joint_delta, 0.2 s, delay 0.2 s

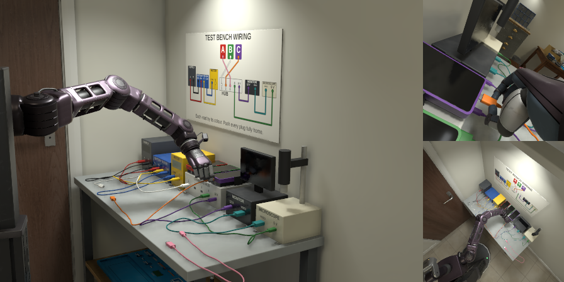R joints 102 36 128 65 2 51 -62, 238 -656 91, -5 -20 -98, -97 -21 9, 1, tips 12 29 89, 16 47 91, 5 37 53, -9 36 47, -18 35 43. Torso joints 643. Base. Camera -1244 -286 523, 95 -24 -19, -25 -97 0

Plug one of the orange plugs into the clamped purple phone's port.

R510517505484508506496499t505521486i505479483m500500500r500499500l500500500 B500500500
